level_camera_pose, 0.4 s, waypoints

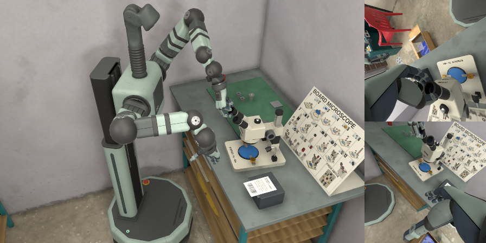R 41 955 921, -46 88 15, 82 35 44, 81, tips 13 -10 103, 18 89 104, 3 90 105, -11 90 102. L 180 937 1196, 69 72 13, 38 -51 77, 26, tips 13 -19 104, 20 -58 105, 6 -59 105, -8 -36 46. Base. Camera 1209, -2 64 77, 100 4 0
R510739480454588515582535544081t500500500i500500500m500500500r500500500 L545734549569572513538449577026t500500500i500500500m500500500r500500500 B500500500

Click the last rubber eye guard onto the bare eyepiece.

R510739480454588515582536544081 L546736549569572513538449577012t504469488i498516495m499515495
